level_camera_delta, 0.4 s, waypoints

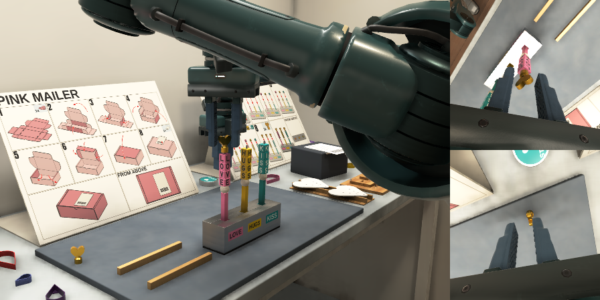R -4 293 1148, 0 100 0, 75 0 66, 21. L 0 165 813, 1 100 -1, -97 1 24, 28. Base. Camera 370, 0 22 98, 100 -1 0

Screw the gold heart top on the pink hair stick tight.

R500500500 L501500500499399501500 B500500500
